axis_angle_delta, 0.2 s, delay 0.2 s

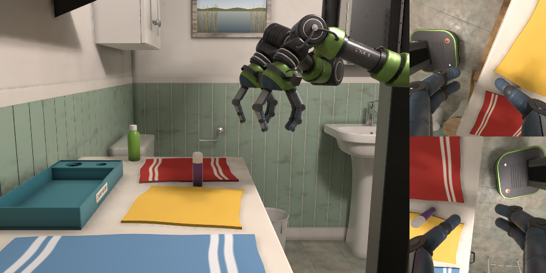R 445 -56 181, 0 0 -100, -99 12 0, 52, tips 0 -35 145, 12 34 146, -12 34 146. L 464 114 183, 1 0 -100, 100 -7 1, 51, tips 0 35 146, 12 -34 146, -12 -34 146. Base. Camera 945 956 318, -32 -93 -17, -95 33 0

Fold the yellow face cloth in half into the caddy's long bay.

right position: 0.2 0.1 -0.1; rotation: -0.55 0.83 -0.08 0.1; gripper: 5.2; thumb: 0.0 0.0 0.0; index: 0.0 0.0 0.0; middle: 0.0 0.0 0.0
left position: 0.2 0.1 -0.1; rotation: -0.53 0.84 -0.14 0.1; gripper: 5.2; thumb: 0.0 0.0 0.0; index: 0.0 0.0 0.0; middle: 0.0 0.0 0.0
base: 6.9 8.2 -6.1
